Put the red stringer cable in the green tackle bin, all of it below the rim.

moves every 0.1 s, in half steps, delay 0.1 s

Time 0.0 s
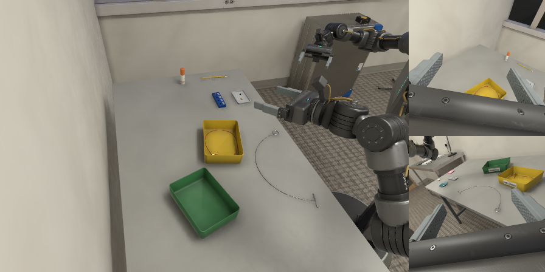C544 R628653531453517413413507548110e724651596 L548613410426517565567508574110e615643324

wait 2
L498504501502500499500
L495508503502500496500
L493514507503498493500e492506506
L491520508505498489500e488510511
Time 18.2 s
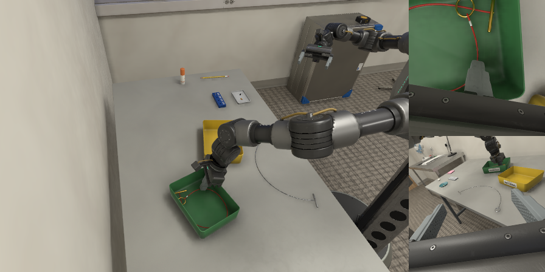C544 R628653531453517413413507548110e724651596 L506714403468595496481497598000e570617374

hold
hold
hold
hold
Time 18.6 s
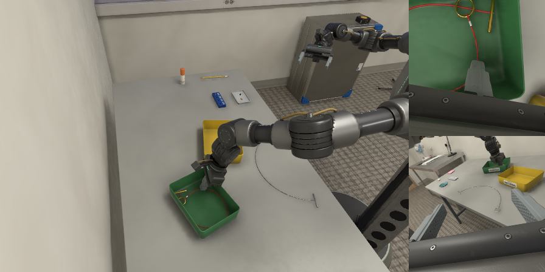C544 R628653531453517413413507548110e724651596 L505714403468595496481497598000e570617374

hold
hold
hold
L502500499500500500516
hold
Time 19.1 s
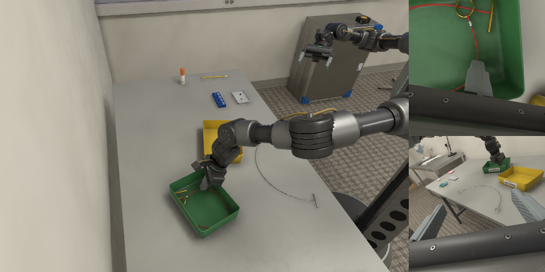C544 R628653530453517413413507548110e724651596 L505714403468595496481497598000e570617374

hold
hold
hold
hold
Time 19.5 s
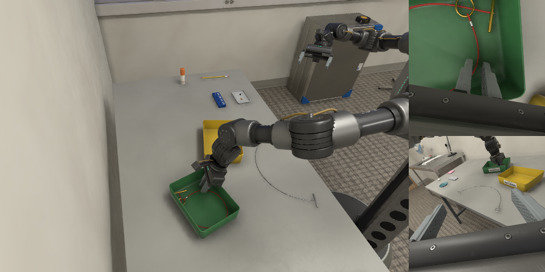C544 R628653530453517413413507548110e724651596 L506714403468595496481497598016e570617374

L500484500
L500452500
L502426499
L502416496
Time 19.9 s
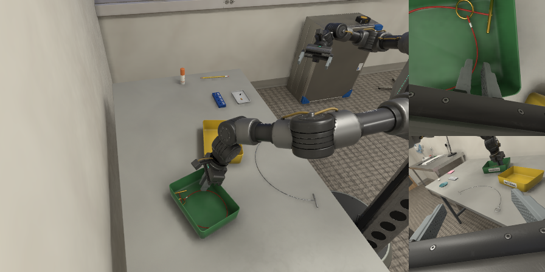C544 R628653531453517413413508548110e724651596 L505708403467594496481497598016e571612371

L507420493499500503522
L513428484497502514500e520462452
L518438473496502522540e527468440
L523442467494502526531e532480434
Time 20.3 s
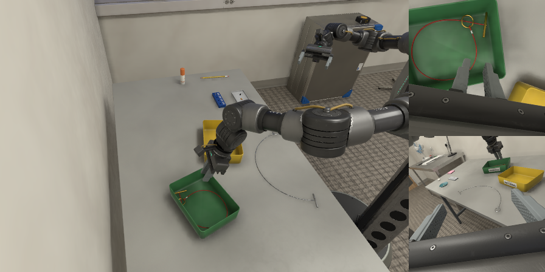C544 R628653531453517413413508548110e724651596 L507693401463593496481497598030e574606365

L525442466494502526540
L527444465494502526527
L525444466494504526537
L525442466493504529500
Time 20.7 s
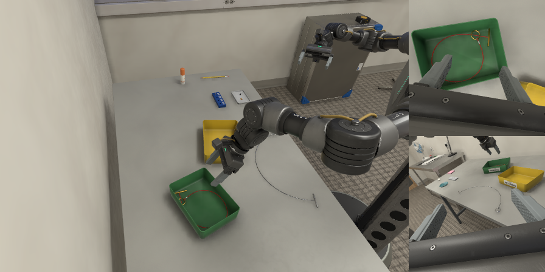C544 R628653530453517413413507548110e724651596 L512681394446584493483498599086e581603351

L521452471494502523500
L511476485
L501496497499500503500
L498502501
